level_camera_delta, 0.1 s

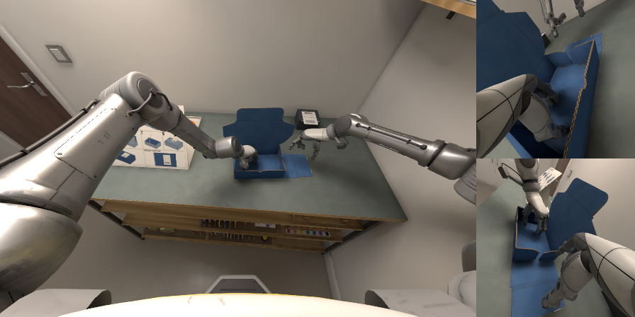R 290 599 530, -12 99 -3, -83 -9 55, 67, tips 10 -3 134, 20 106 136, 5 55 109, -13 58 114. L 51 683 517, 0 100 0, -69 1 -72, 50, tips 13 -17 134, 25 -82 136, 7 -84 135, -11 -43 71. Base. Head 0 50. Camera 701, 0 77 64, 100 0 0

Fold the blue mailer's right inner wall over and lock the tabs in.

R500501501500500500506t499492498i496506499m502492476r502485458 L499512498498501502507t500501500i501491500m500496501r500500500 B500500500
